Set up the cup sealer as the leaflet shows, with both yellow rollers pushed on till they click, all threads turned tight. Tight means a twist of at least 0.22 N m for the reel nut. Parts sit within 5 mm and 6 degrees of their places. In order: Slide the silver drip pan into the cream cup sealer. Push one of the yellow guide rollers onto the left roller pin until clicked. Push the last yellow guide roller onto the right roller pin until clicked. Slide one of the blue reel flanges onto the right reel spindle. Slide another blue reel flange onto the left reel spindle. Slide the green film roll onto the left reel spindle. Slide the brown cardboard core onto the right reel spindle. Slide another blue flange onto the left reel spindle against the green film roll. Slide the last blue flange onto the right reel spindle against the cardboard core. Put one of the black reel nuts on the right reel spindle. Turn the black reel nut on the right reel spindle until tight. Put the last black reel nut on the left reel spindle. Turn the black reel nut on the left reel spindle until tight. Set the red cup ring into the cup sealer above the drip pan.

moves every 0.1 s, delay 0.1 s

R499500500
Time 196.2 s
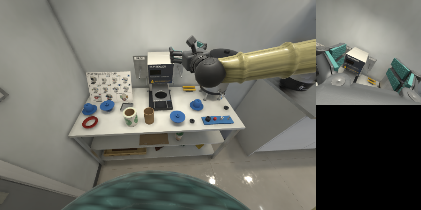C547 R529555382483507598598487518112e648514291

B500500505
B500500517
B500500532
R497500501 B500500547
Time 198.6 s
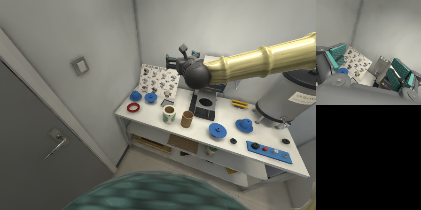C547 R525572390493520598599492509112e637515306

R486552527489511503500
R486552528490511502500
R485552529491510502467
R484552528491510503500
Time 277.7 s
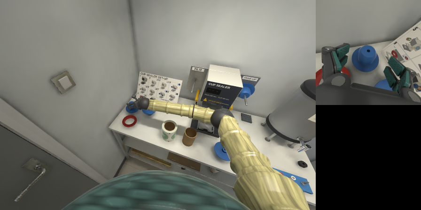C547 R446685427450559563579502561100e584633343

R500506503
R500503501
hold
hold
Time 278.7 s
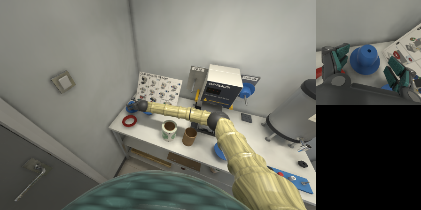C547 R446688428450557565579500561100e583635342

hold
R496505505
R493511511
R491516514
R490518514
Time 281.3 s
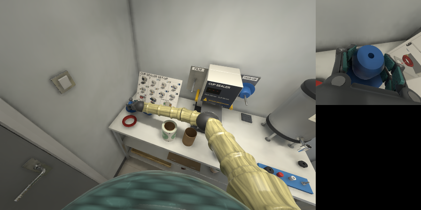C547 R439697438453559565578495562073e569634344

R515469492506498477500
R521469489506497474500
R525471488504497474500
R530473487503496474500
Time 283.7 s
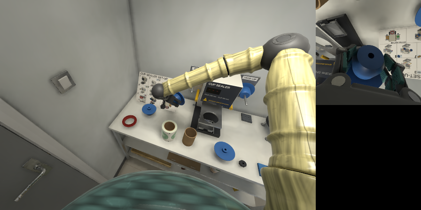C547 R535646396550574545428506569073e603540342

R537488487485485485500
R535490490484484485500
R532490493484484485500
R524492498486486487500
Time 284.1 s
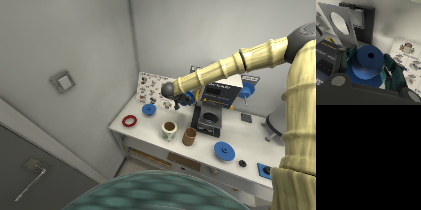C547 R549642392555572541419534548073e610531335

R517495502489489490500
R510497504492492493500
R505498503495495495500
R502499502497498497500
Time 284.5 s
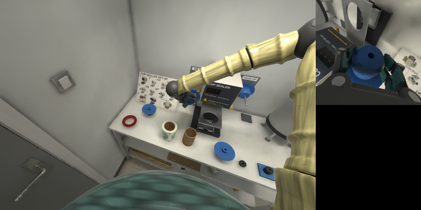C547 R555641393559571539419549532073e610528333

hold
hold
hold
hold
hold
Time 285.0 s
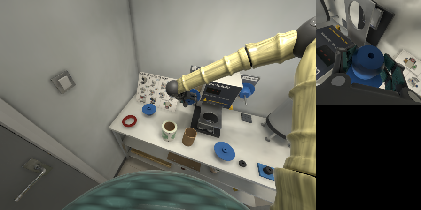C547 R555641393559571539419550531073e610528334

hold
R499499499
hold
R499499500
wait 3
R500499502500499500500
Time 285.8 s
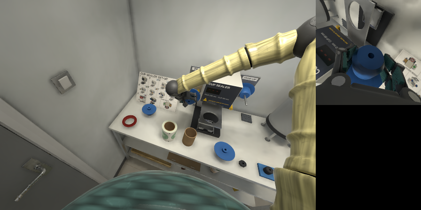C547 R554641393559571539419550531073e609528334

R501498504e504503499
R501498505
R502498505
R502498505
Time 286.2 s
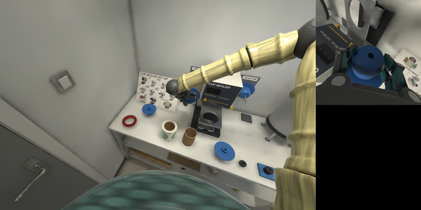C547 R555640395558571539419550531073e610528333

R501499505
R501499505
R502499505
R502499504
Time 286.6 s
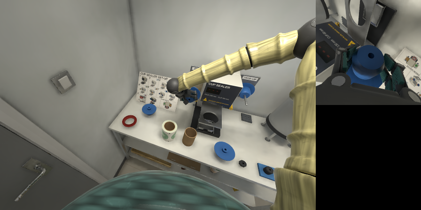C547 R556640398558571539419550531073e611528333

R502499504
R502500505
R501500505
R501499505
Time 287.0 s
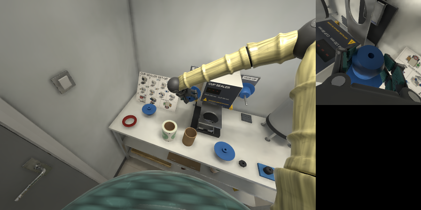C547 R557640400558571539419550531073e611529334

R502499505
R502499505
R501500505
R501500505
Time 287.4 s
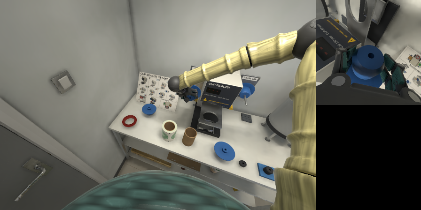C547 R558640402558571539419550531073e611529334

R501499504
hold
hold
hold
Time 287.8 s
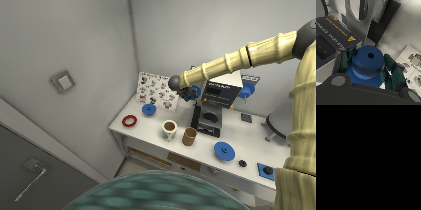C547 R558640403558571539419550531073e611529334

R502499509
R506499519
R509499527
R511499532e501508503
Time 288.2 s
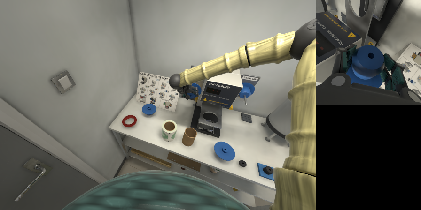C547 R561640411559571539419550531073e610530334

R512499534e501510504
R512498534
R512498534
R511498534
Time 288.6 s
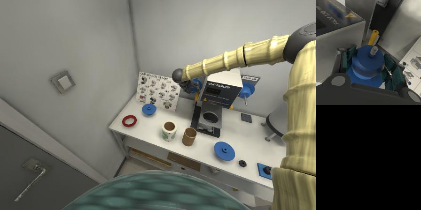C547 R567640426559571539419550531073e609534337

R510498530
R508498525
R505498518
R503497512
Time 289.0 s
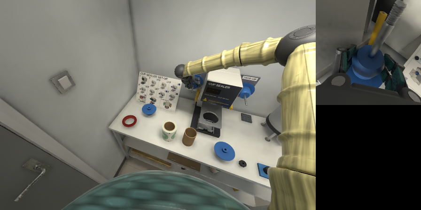C547 R571640437558571539419550531073e607537339

R501498508
R501498507
R500498505
hold
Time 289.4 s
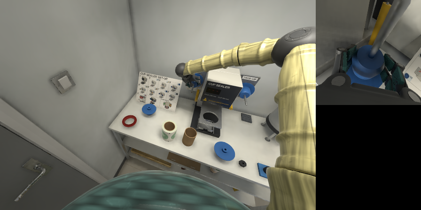C547 R572640440559571539419550531073e607538340

hold
R499498501
R499499500500499500515
hold
R498498500
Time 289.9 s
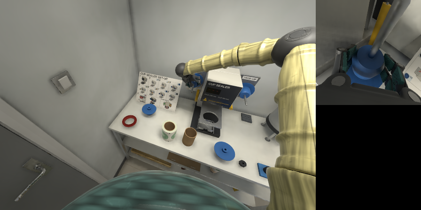C547 R572640440558571539419550530088e607538339

hold
hold
hold
hold
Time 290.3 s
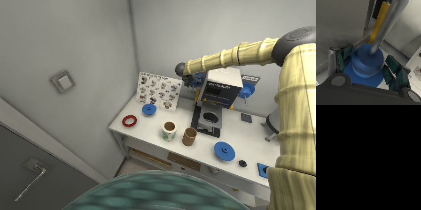C547 R572640440558571539419550530088e607538339

hold
R494493496e501498499
R488486492e500493497
R483479489e497487496
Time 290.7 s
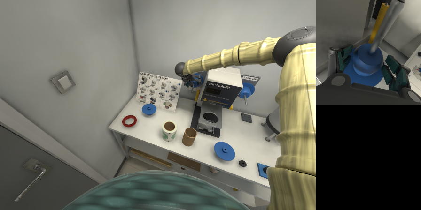C547 R569637438558571539419550530088e607536339

R480477485499500500500e497485495
R477482476496498502500
R474492467493496504500
R472503457491495506500
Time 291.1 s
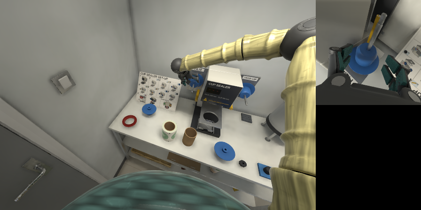C547 R558630426554576537416548523088e607530336

R471512451490494507500
R470520449489493508500
R472525449488493508462e514510498
R475529450488493509500e516516499
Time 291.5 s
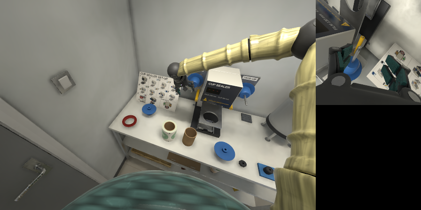C547 R545639404541587529409541507077e613530333

R476533451488493511500
R478535452488492512500
R480536453487492512500
R482539455487492513500
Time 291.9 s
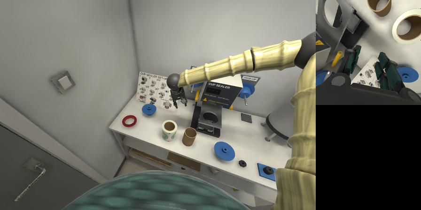C547 R536654383523596516404524490050e620538333

R483541458487492514500e523536498
R487539467489493513500
R491535476490494512500
R495525486493496509500
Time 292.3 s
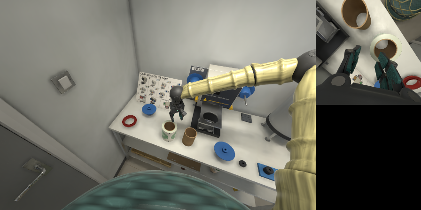C547 R531668371506600504403506478050e627553332

R497516494496498506500
R499508498
R499503499499499501500
hold
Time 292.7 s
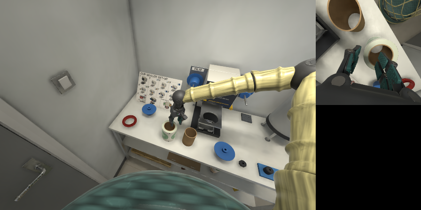C547 R531672369500600500403500476050e629557332

hold
hold
R501510499
R502520499
R501526499
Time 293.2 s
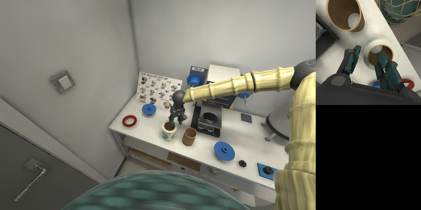C547 R531677369500600500403500476050e629559333

R500526499
R500521499e497515504
R500514500e500511502
R500507500
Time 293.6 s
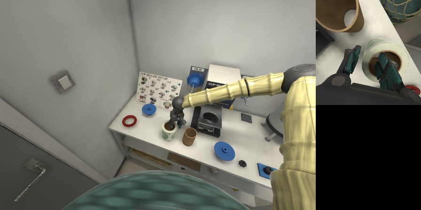C547 R531685369500600500403500476050e628565335

hold
hold
R499500499500500500460
R500500500500500500460
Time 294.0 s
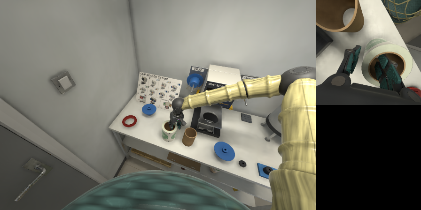C547 R531687369500600500403500476049e628566335

R500500500500500500460
R500500500500500500474
hold
hold
R500492500502502500500
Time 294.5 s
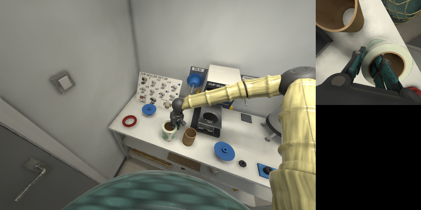C547 R531687369500600500403500476026e628566335

R500484500505504500500
R500478501509507503500
R502476500512509507500
R504479500513510509500
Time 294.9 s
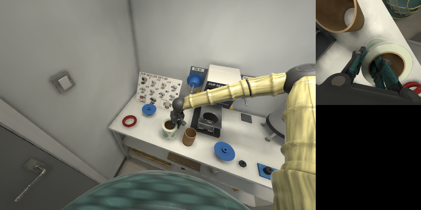C547 R532681369498599511401500484026e633561330

R505483500513509510500e530508476
R505486500513509511500e530513475
R505486500513509511500e529514475
R505486500513509511500e528516475
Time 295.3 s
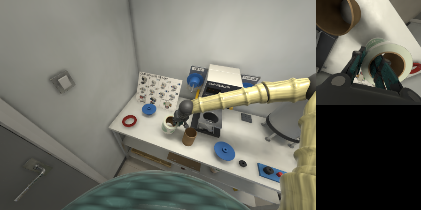C547 R534674369487594532401487498026e645565320

R506488500512510511500e526520475
R506489501512510510500e524524476
R506489501512510510500
R505488500512511510500
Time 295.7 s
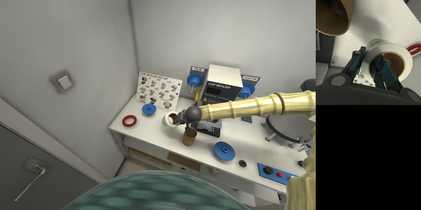C547 R536669370481584552404472510026e655574310

R506489499512511510500
R505489500512511510500
R506490500512512510500
R506490500512512509500
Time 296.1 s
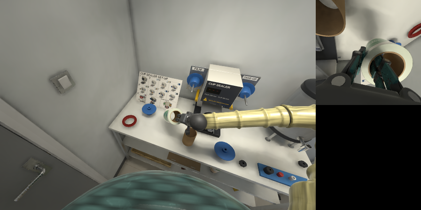C547 R539664370481570569412456520026e661584304

R506490500512512509500e505528488
R505490500512512509500e503526491
R506490500512513509500
R506489500512513508500
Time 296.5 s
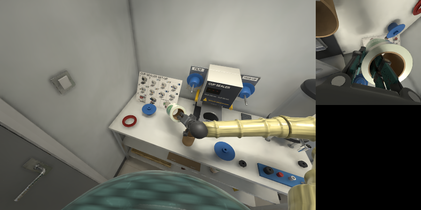C547 R542661371487554583424441527026e662595300

R506490500512513508500
R505490501513513507500
R505491501513513507500
R506491501512514507500e489524507
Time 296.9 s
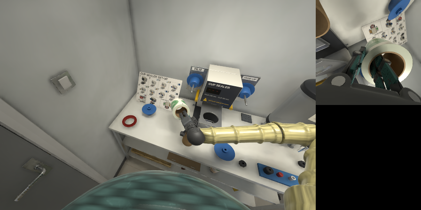C547 R545656371503535593440426530026e659604302

R506491502512514506500
R506491503513513506500
R506491504513513506500
R506492505513513506500
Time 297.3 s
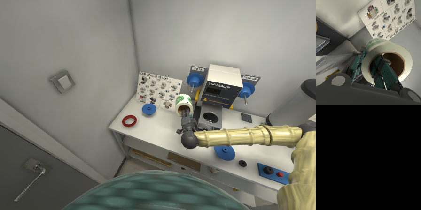C547 R548653372518522596452417528026e653613306

R506492507514512506500
R505494508513510505500
R505495509511507504500
R503497507509504503500e495509501
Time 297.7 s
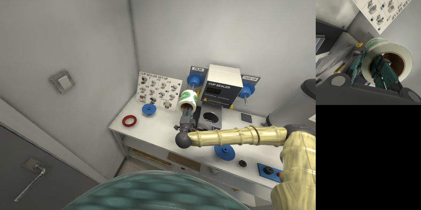C547 R551650376534505594466408518026e648618310

R502498505506501502500
R501498502504500501500
R500498501
R499499500502500500500
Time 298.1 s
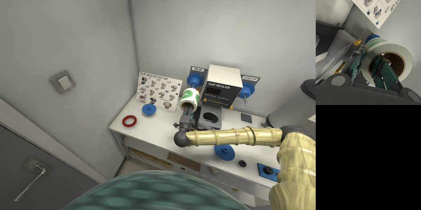C547 R552650377535501594468406513026e648620309

R499499500
hold
hold
R502499509502501499500
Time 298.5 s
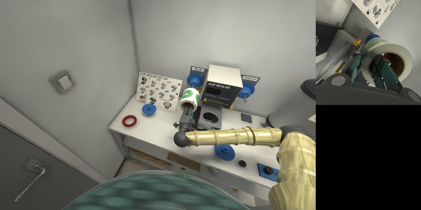C547 R552650378535501594468406513026e648620309

R505499518
R508499527502500500500
R511499531502500500500e503494500
R512497533e503494500
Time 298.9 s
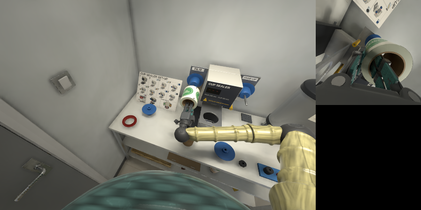C547 R556650389536499593468406512026e648618310

R512497533e502493501
R513497533e502493501
R513498533e501495501
R513497533
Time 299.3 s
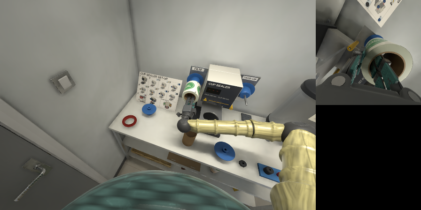C547 R561650404536499593468406512026e649615311

R512497532
R511497529
R509497524
R507497517
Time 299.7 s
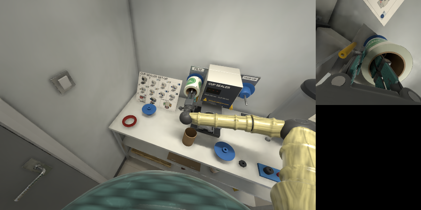C547 R567650418536499593468406512026e648612312

R504497512
R503497509
R502498507e499503500
R502498505
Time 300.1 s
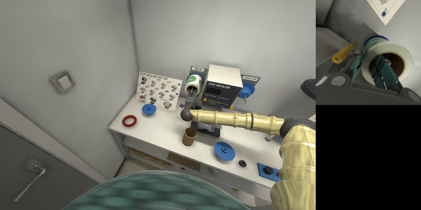C547 R568650421536499593468406512026e648612313

hold
hold
R501497503
R501499502500500500524
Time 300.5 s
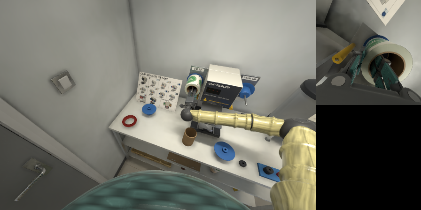C547 R568650421536499593468406511026e648612313

R500500502
R500501502
R499503499
R499503499
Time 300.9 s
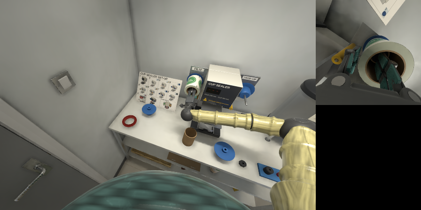C547 R568650421536499593468406511050e648612313

hold
hold
hold
R496500491
R493500482
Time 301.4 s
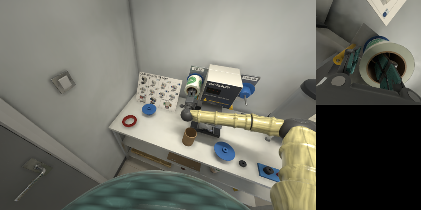C547 R568651421536499593468406511050e648612313

R490500475
R488500471e501506496
R488500469500499503500e504506493
R489500469499498507500e507505490
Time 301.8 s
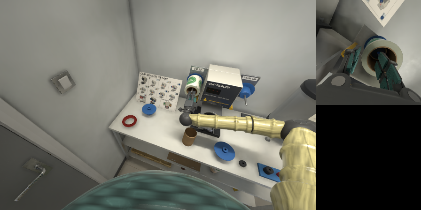C547 R563651409535500594468406512050e649614310

R492501471496495514500e515502482
R496502472492492520500e522497474
R500504471490492523500e526494468
R501504471489494524500e526492467
